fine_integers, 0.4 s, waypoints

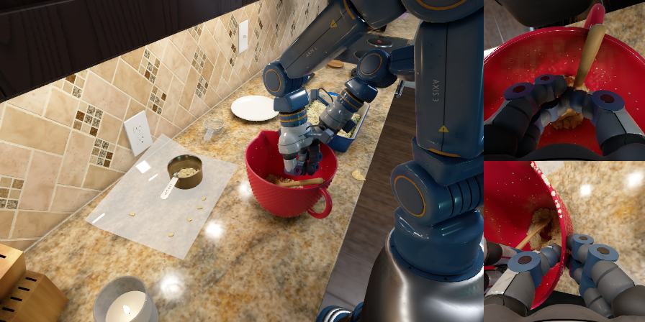R 165 430 1058, -31 41 -86, 92 -9 -38, 1, tips 0 -13 116, 15 11 120, -15 11 120. L 50 416 1052, -13 -38 -92, -97 23 4, 0, tips 0 7 107, 16 -7 111, -16 -7 111. Camera -435 306 1491, 65 37 -66, 50 -86 1
16457,42972,105826,-19952,-16708,-289,115,0,-1265,11650,1520,1081,11960,-1525,1139,12038,5007,41637,105231,17274,-21748,3139,0,0,740,10720,1567,-658,11078,-1554,-669,11072

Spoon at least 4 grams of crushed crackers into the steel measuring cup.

16536,43001,105796,-19946,-16701,-264,0,0,-625,11260,1535,858,11857,-1525,753,11857,2777,44681,104298,11726,-21205,4504,2258,0,2378,10780,1566,-2148,10925,-1555,-2226,10951
